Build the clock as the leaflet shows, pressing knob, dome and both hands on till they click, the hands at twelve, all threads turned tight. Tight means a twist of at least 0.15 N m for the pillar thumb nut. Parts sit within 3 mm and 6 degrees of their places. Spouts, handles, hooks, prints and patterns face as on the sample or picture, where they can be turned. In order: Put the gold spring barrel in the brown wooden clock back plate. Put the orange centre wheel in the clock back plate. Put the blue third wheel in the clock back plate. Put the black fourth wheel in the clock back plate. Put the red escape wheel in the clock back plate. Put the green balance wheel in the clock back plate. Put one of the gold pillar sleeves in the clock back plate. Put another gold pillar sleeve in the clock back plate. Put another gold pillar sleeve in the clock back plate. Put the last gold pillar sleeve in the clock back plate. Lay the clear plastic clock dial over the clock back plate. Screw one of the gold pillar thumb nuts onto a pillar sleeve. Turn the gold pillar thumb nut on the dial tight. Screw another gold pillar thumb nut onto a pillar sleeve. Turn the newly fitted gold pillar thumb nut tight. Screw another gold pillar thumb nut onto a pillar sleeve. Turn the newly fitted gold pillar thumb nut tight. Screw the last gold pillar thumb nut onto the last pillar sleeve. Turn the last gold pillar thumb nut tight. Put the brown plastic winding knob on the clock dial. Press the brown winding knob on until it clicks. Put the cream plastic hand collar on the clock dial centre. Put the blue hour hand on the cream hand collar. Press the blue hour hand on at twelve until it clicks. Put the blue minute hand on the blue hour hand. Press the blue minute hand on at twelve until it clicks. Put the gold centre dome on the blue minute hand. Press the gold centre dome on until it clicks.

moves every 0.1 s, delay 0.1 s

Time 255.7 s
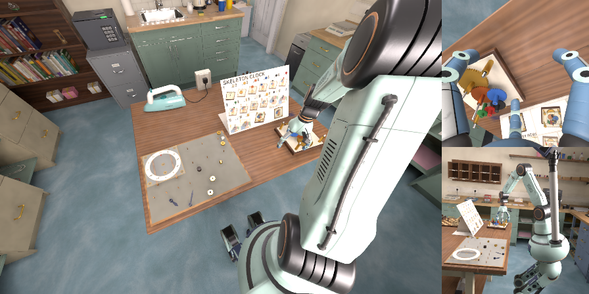C556 R582639358501600500420500560127t500429648i563536648m438536648e557518302 E476555

R435499492500498501500
R435500491
R434501491500499501500
R435502492500498501500
R434502492
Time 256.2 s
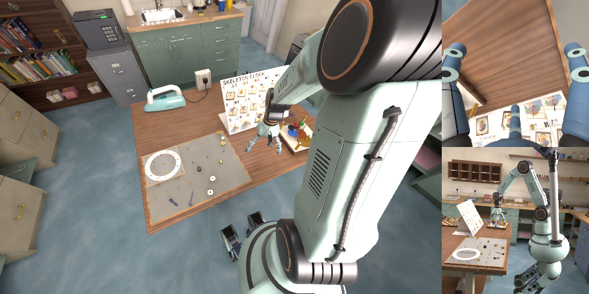C556 R546639354501600500418501557142t500418646i571541647m429541647e543514294 E476555

R434502492500499501500
R433503492500498501500
R433504492
R433504492500498502500
R434504492
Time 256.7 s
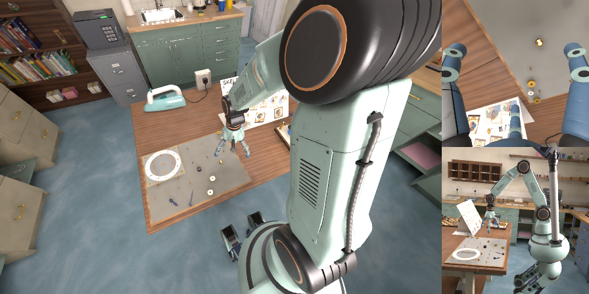C556 R510640349501600500417501555142t500418646i571541647m429541647e532515293 E476555

R432505491500498501500
R432505492
R434506492499499501500
R434506492499498501500
R433507492
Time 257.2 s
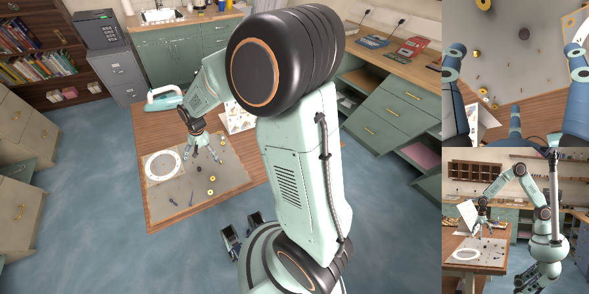C556 R474643345501600500415501553142t500418646i571541647m429541647e518521297 E476555

R432508492500499502500
R435509492
R436510492500499501500
R440512492
R454513494
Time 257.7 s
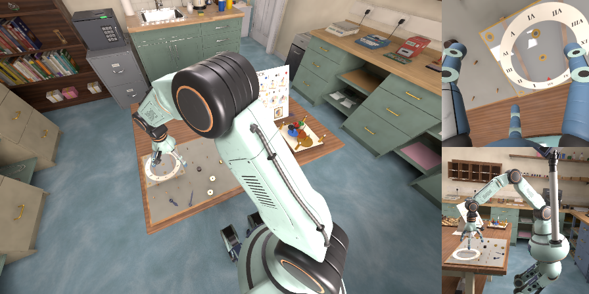C556 R438647340501600499414501551142t500418646i571541647m429541647e498534299 E476555

R470512496
R486507499
hold
hold
hold
